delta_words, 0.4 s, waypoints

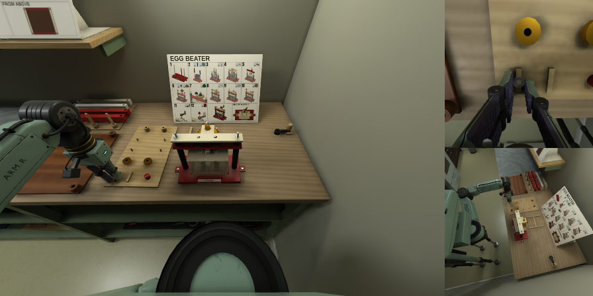R -375 443 271, 0 100 0, 100 0 -2, 15. Base. Head 0 48. Camera 474, 0 74 67, 100 0 0

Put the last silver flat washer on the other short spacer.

R right 51 up 84 away 27 ccw 1 close 9 B500500500 E500500
